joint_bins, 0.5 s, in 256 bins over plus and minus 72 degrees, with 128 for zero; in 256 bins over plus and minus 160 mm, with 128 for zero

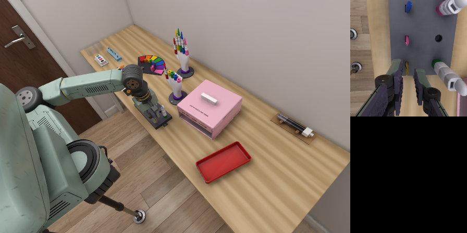R joints -103 102 78 135 75 86 57, 521 181 850, 8 0 -100, 100 0 8, 15. Torso joints 584. Base. Camera 360 -337 1495, 28 55 -79, 78 -61 -15

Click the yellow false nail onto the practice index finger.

128 127 132 129 132 126 127 32 128 128 128 128
